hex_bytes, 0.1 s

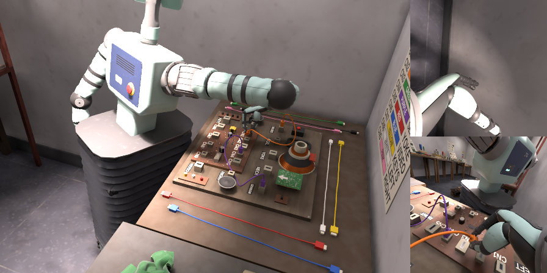R 192 714 1095, -16 87 -47, -95 0 33, 2, tips 9 26 104, 16 43 105, 5 38 53. L -381 1024 1452, 73 -35 59, 17 -74 -65, 81, tips 13 10 103, 18 -89 104, 3 -90 105. Base. Camera 1613, 2 56 82, 100 -4 0

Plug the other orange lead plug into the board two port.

7E68038317F380C808FFF800800800800800800800800800800800800800800800000800800800800800800800800800800800800
